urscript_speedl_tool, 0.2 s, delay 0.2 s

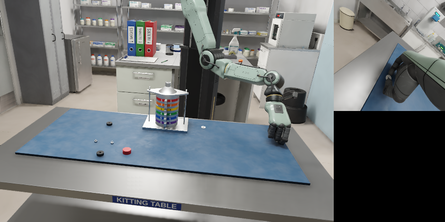R 478 503 931, 0 100 0, -8 0 -100, 5, tips 22 38 128, 25 71 130, 8 52 83, -13 49 74. Base. Camera 510, 2 38 92, 100 -4 0

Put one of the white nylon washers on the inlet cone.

speedl(in_tool([-0.002, 0.000, -0.036, 0.00, 0.00, 0.00]), a=5)
rq_move(253)
set_thumb([0.000, 0.000, 0.000])
set_index([0.000, 0.000, 0.000])
set_middle([0.000, 0.000, 0.000])
set_ring([0.000, 0.000, 0.000])
set_base([0.000, 0.000, 0.00])
